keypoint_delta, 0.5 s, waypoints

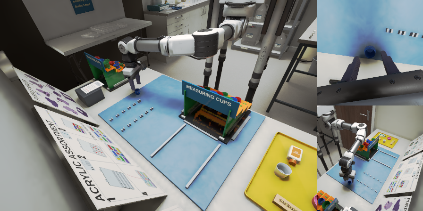R -173 479 738, 0 100 0, -38 0 -92, 52. Base. Camera 554, -6 66 75, 100 9 0

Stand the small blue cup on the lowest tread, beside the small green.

R500532501501500499501500499 B500500500
